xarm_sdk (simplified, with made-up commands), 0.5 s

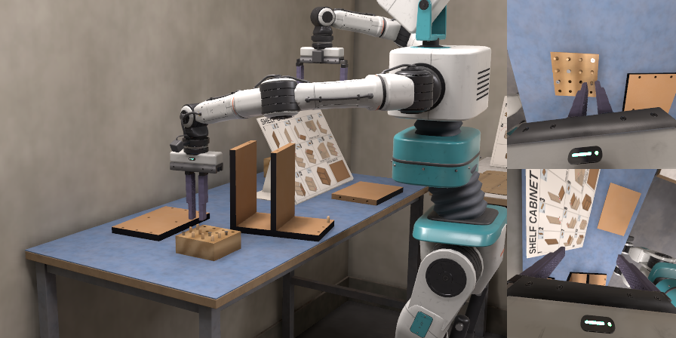R 466 -251 325, 0 0 -100, -100 0 0, 128. L 576 329 86, 0 0 -100, 100 9 0, 18. Base. Camera -392 1944 605, 44 -88 -21, -89 -45 0
right.set_servo_cartesian([465.6, -251.1, 324.9, -179.8, -0.1, -89.8])
right.set_gripper_position(848)
left.set_servo_cartesian([575.7, 328.9, 86.1, -179.9, 0.1, 95.2])
left.set_gripper_position(120)
base.move(0.0, 0.0, 0.0)

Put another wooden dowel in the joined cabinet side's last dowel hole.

right.set_servo_cartesian([465.6, -251.0, 324.9, -179.9, -0.1, -89.8])
left.set_servo_cartesian([576.0, 328.4, 69.0, -179.9, 0.0, 95.3])
base.move(0.1, 0.0, 0.0)
